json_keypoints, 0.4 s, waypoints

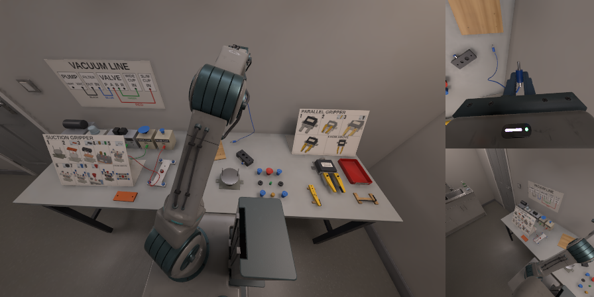R -95 -657 408, 2 -49 -87, 28 -83 48, 14. Base. Head -87 48. Camera -72 71 789, 3 -66 -75, -100 -5 0
{"arm": {"points": [-97.0, -597.5, 512.1, -99.3, -642.9, 399.8, -89.8, -670.8, 415.9]}, "base": [0.0, 0.0, 0.000], "head": [-1.519, 0.845]}

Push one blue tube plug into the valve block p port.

{"arm": {"points": [-79.4, -584.6, 603.7, -84.1, -655.9, 506.8, -78.3, -670.5, 519.3]}, "head": [-1.518, 0.844]}
